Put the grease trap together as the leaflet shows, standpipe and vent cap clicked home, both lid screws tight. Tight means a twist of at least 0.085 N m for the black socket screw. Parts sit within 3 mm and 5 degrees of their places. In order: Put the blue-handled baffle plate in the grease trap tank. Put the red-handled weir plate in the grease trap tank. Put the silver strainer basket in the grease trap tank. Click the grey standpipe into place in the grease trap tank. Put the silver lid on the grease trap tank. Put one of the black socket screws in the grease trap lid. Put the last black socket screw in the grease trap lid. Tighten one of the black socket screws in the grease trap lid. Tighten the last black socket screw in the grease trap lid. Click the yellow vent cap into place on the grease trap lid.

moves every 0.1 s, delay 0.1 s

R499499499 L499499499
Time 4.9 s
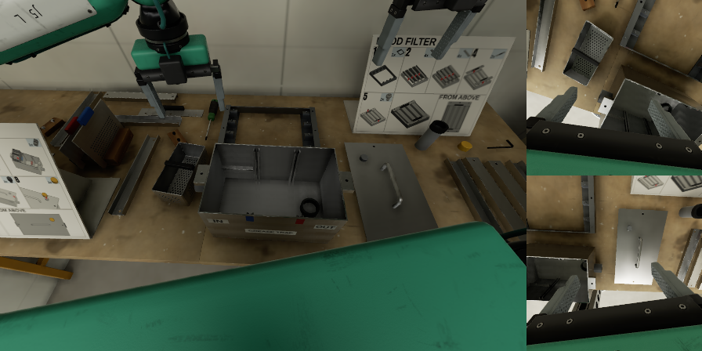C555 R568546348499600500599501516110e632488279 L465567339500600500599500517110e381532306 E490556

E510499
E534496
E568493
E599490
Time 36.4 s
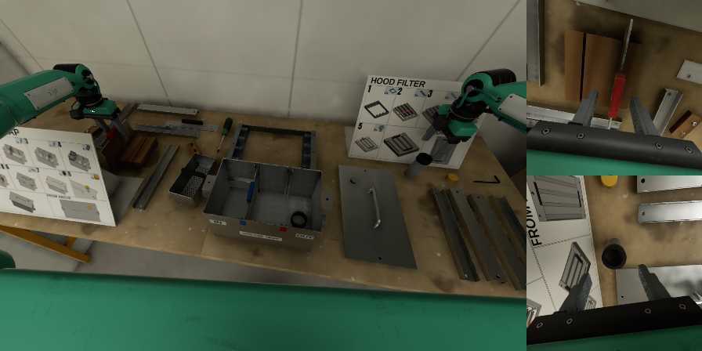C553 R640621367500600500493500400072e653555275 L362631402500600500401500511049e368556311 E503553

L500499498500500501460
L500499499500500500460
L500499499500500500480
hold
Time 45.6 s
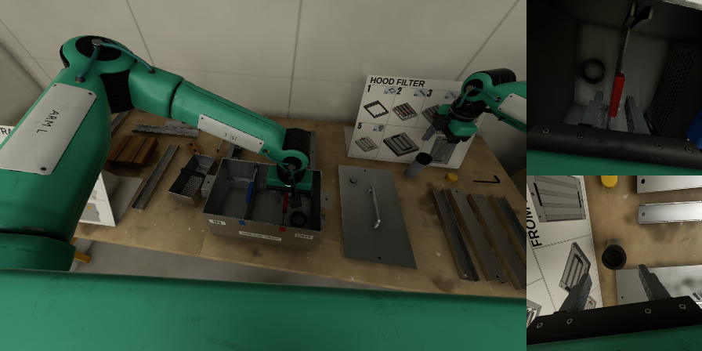C553 R640621367500600500493500400072e652555275 L517632328500600500402500518034e432543339 E503553

L498455499
L491449502501505500504
L474457508501516500500
L457471515500526500505
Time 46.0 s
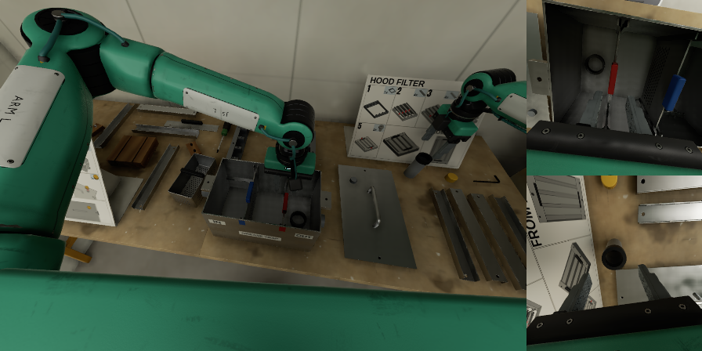C553 R640621367500600500493500400072e652555275 L515614329500600501403500524038e428534338 E503553

L446486521500532500500e446497487
L442496523500535500505e444502484
L442500522500536500500
L443499521500536501503
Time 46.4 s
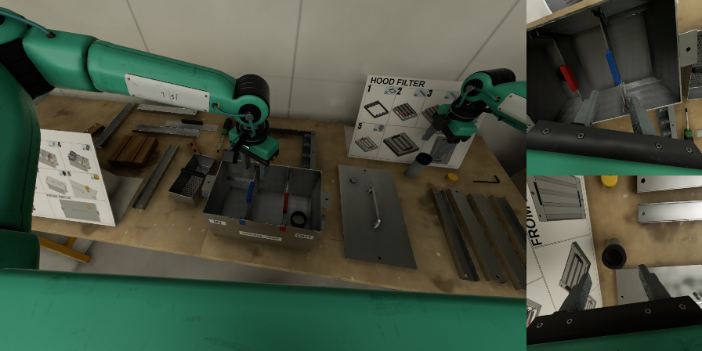C553 R640621367500600500493500400072e652555275 L493608338501600500425500566046e406531332 E503553

L443499521500536501500
L443500522500536500500
L443501522501536500500e458507473
L445505521501534500500e466507475
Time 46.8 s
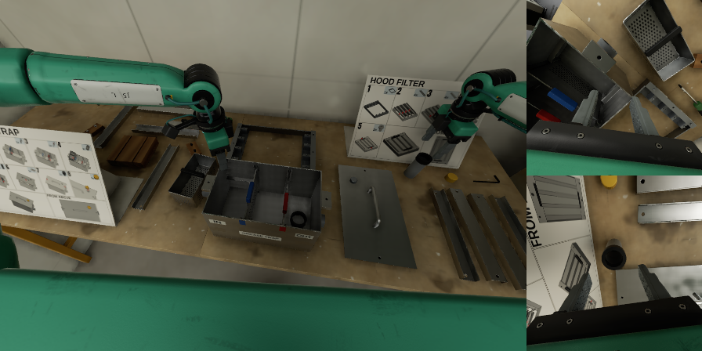C553 R640621367500600500493500400072e652555275 L468609348500600500469500595049e383535322 E503553

L448516519500533501500e471511478
L454526517500529501500
L464530514500523500500
L474527510501517500500
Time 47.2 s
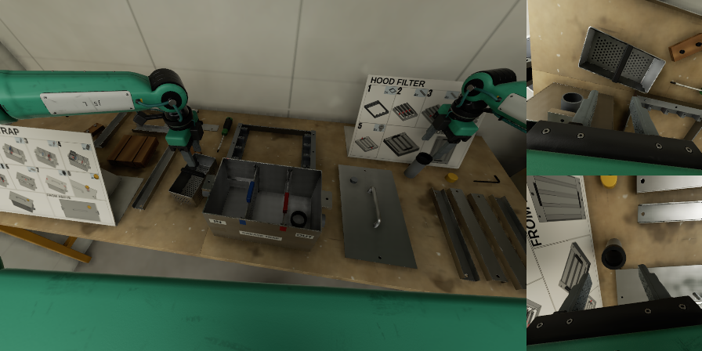C553 R640620367500600500493500400072e652555275 L448616357500600500514500599049e370539312 E503553

L483521506501511500500
L490512503500506500500
L496504500
hold
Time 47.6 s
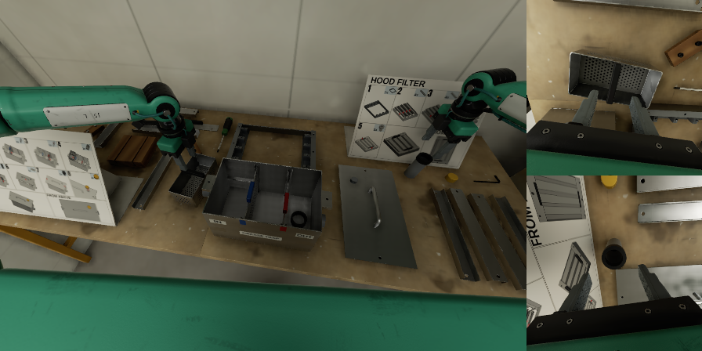C553 R640620367500600500493500400072e652555275 L441624359501600500529500596049e367544310 E503553

hold
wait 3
L500499500
hold
hold
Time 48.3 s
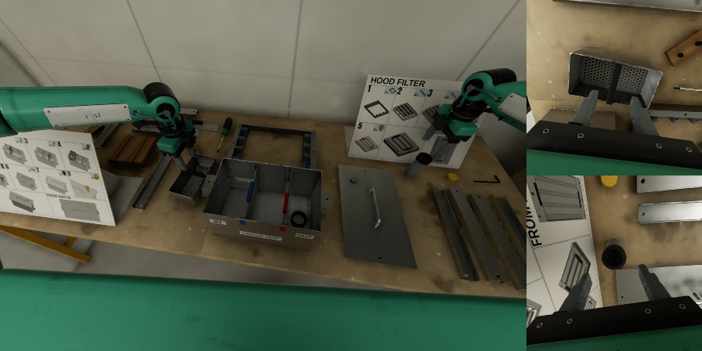C553 R640620367500600500493500400072e652555275 L441624359500600500528500596049e366544310 E503553

hold
L499508499501501500500
L498517498501502501500
L497524497500503501500
L498525498
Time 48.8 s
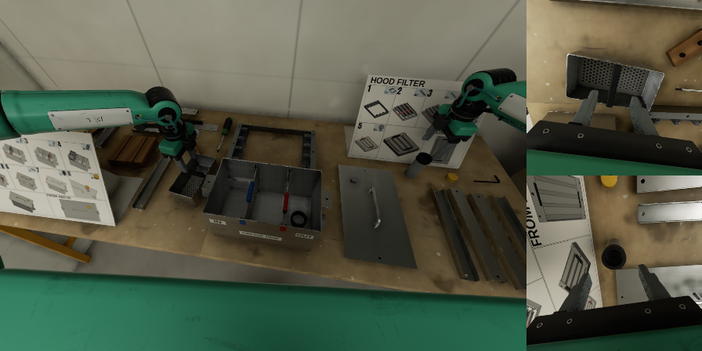C553 R640620367500600500493500400072e652555275 L441628359500600501530499595049e367546310 E503553

L498523498500501500500e506508506
L499519499
L500514499
L500512499
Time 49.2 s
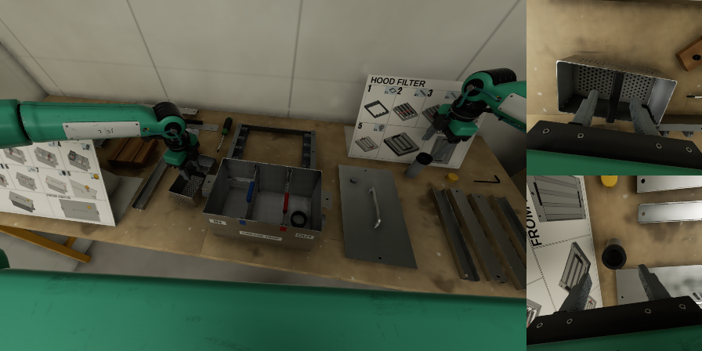C553 R640620367500600500493500400072e652555275 L440638359499600500532500595049e368549312 E503553

L499506499
hold
hold
L500499499500500500460
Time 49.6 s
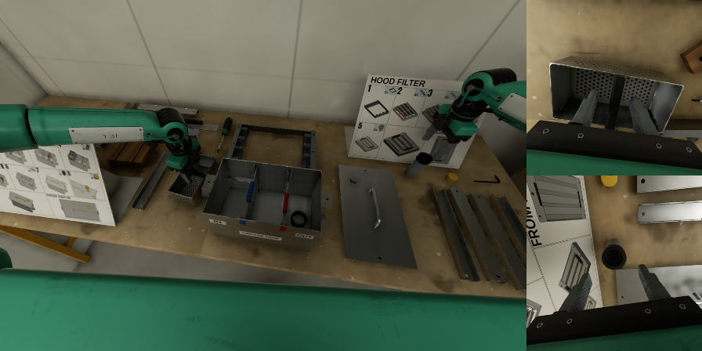C553 R640620367500600500493500400072e652555275 L440641359499600500532500595049e369551312 E503553

L500499499500500500460
L500499499500500500460
L499499499500500500480
hold
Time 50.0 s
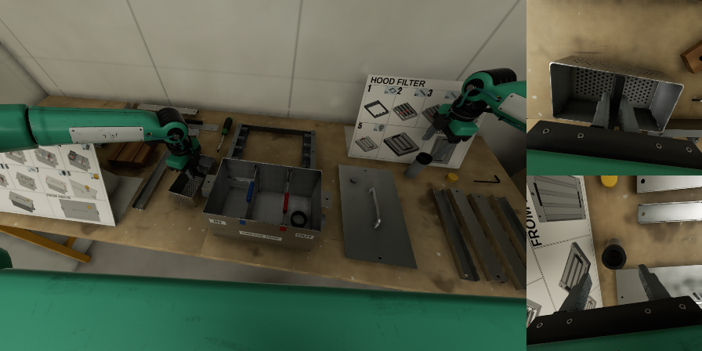C553 R640620367500600500493500400072e652555275 L441641359499600500532500595013e369551312 E503553

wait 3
L499488499
L499474499
L500459499
L501450497
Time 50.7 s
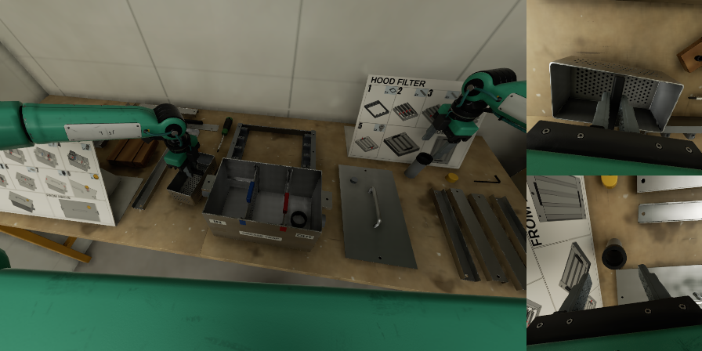C553 R640620367500600500493500400072e653555275 L440635359499600500532500595013e367547310 E503553

L504446495e497478495
L506446494500499500500e500476497
L508447494e503477499
L509449493500499500500e503480499
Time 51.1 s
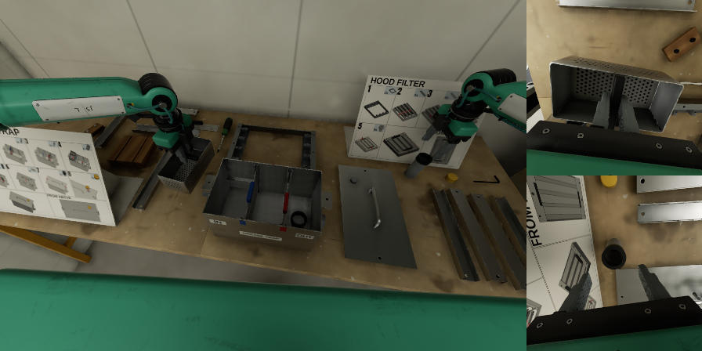C553 R640621367500600500493500400072e653555275 L442615357499600500531500595013e366541308 E503553

L513453489500498500500e504481500
L518460484e507482503
L528476477500497500500e513487510
L537491471500496500500e518491516
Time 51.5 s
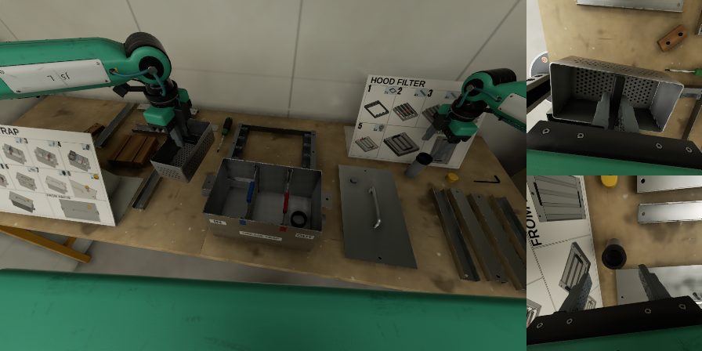C553 R640620367500600500493500400072e653555275 L449594352500600500529500596013e369530309 E503553

L541498468500495499500e521492518
L541499468500495499500e524492519
L537499470500496499500e526492519
L532499473500497500500
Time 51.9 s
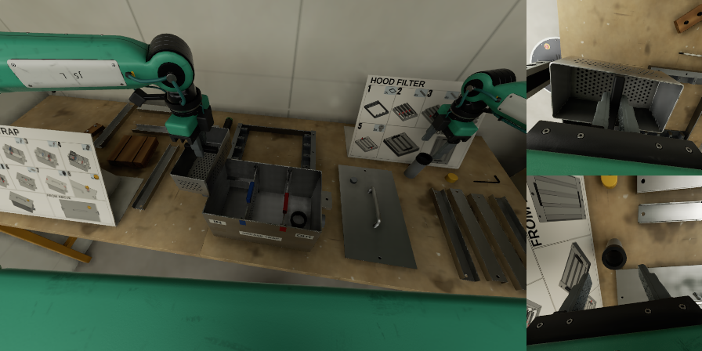C553 R640621367500600500493500400072e652555275 L465594340500600500522500598013e376528315 E503553

L522502481500497500500
L512505489
L504503495
L500500498500500499500
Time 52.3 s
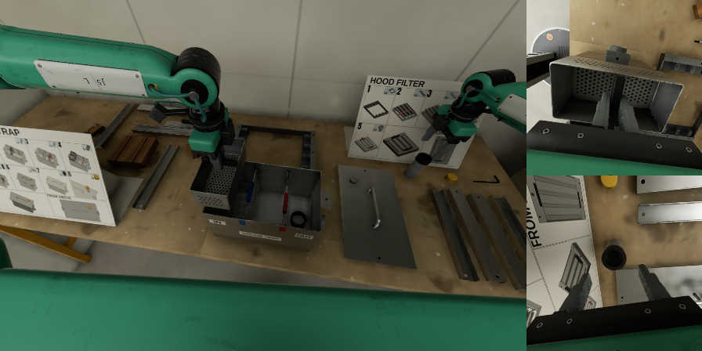C553 R640621367500600500493500400072e652555275 L475596332500600500518500598013e384526321 E503553

hold
hold
L504505498500501500500
L509512498
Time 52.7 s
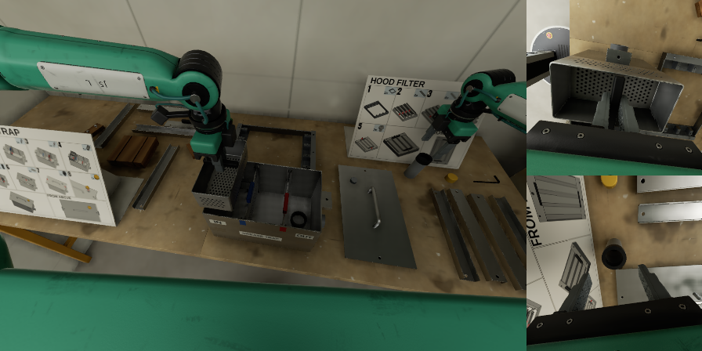C553 R640621367500600500493500400072e652555275 L475596332500600500518500598013e384527321 E503553

L507515498
L502513499
L499513498
L499516498
